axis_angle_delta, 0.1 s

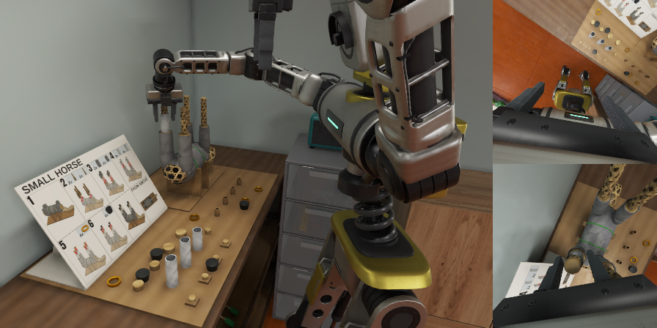R 548 -472 321, 11 -36 -92, -96 -30 0, 45. L 274 56 582, 0 0 -100, 0 -100 0, 110. Base. Camera 333 674 648, -6 -92 -40, -100 5 3

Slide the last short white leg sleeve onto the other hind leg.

right position: -0.2 0.6 0.1; rotation: 0.64 0.19 0.75 0.1
base: 0.0 0.0 0.0
